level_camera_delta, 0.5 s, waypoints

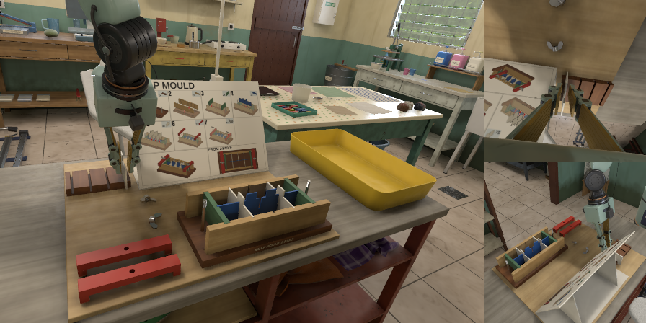R -263 400 708, -16 94 30, -88 0 -47, 18. Camera 484, 6 45 89, 99 -13 0

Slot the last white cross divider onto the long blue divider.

R500500500500500499482
